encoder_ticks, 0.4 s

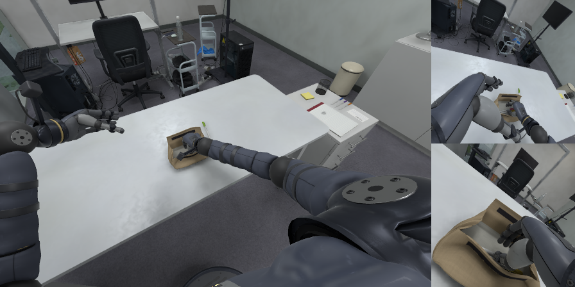R joints 35 24 -52 60 6 -28 51, 677 -198 33, 26 6 -96, 96 3 26, 16, tips 15 32 124, 21 62 125, 4 63 125, -12 63 122, -28 65 109. L joints 39 13 -19 95 52 -74 60, 615 20 365, -8 -87 -48, -97 -4 24, 96, tips 15 12 123, 21 -106 124, 4 -106 125, -13 -107 122, -28 -104 102. Torso joints 790. Camera 117 -38 747, 56 -32 -76, -49 -87 0
2449,2322,1455,2734,2114,1731,2633,16,15,32,124,21,62,125,4,63,125,-12,63,122,-28,65,109,2490,2195,1833,3127,2637,1212,2734,96,15,12,123,21,-106,124,4,-106,125,-13,-107,122,-28,-104,102,790

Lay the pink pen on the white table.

2460,2298,1453,2685,2104,1743,2628,16,15,32,124,21,62,126,4,63,126,-12,63,122,-28,65,110,2490,2195,1833,3125,2637,1212,2734,96,15,12,123,21,-106,124,4,-106,125,-13,-107,122,-28,-104,102,790
